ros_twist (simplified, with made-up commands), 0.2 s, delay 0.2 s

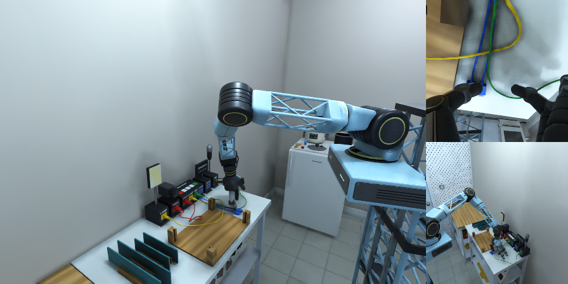R 578 -198 31, -17 -11 -98, 5 -99 10, 56, tips 0 -41 164, 30 124 157, 0 39 166, -30 125 157. Camera 382 921 710, 27 -92 -28, -96 -29 1

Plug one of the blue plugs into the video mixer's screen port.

twist: {linear: {x: -0.002, y: 0.004, z: -0.018}, angular: {x: -0.01, y: -0.12, z: 0.00}}
gripper: {position: 0.056}
thumb: {thumb_x: 0.000, thumb_y: 0.000, thumb_z: 0.000}
index: {index_x: 0.000, index_y: 0.000, index_z: 0.000}
middle: {middle_x: 0.000, middle_y: 0.000, middle_z: 0.000}
ring: {ring_x: 0.000, ring_y: 0.000, ring_z: 0.000}
